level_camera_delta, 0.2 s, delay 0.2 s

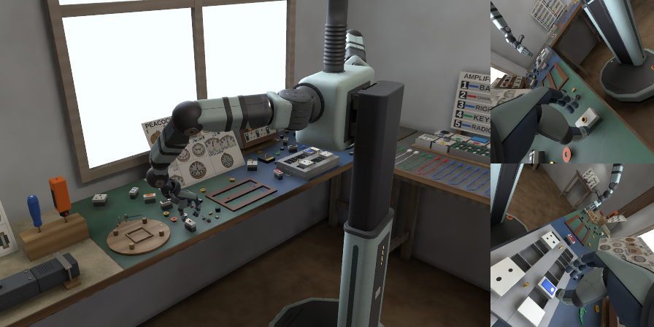R 274 686 1840, 0 100 0, -76 -1 -65, 31, tips 12 17 104, 20 61 105, 5 61 105, -8 34 55. L -205 746 1275, 1 100 0, -73 1 -68, 35, tips 12 -16 104, 20 -63 105, 5 -63 105, -8 -34 56. Base. Camera 800, -1 40 92, 100 2 0

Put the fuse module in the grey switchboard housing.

R500500500500500500501t500500500i500500500m500500500r500500500 L500519498500499500501t500500500i500500500m500500501r500501499 B500500500
